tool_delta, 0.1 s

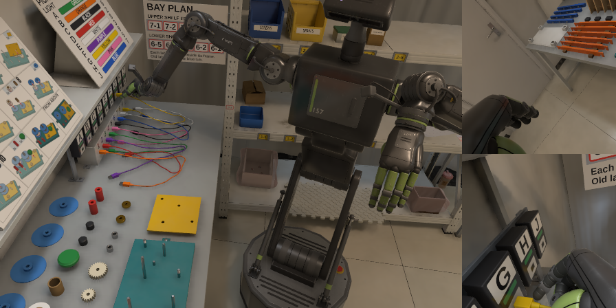R -413 756 1402, -78 62 8, 6 -6 100, 8, tips 15 31 124, 15 63 125, 6 44 72, -10 41 63, -22 40 57. L 354 516 597, 0 100 0, 44 0 90, 96, tips 15 12 123, 21 -106 124, 4 -106 125, -13 -107 122, -28 -104 102. Base. Camera 889, 3 60 80, 100 -6 0

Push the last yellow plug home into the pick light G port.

R498501491500500500504t500498500i499503500m500500502r500500502l500500502 L500500500 B500500500
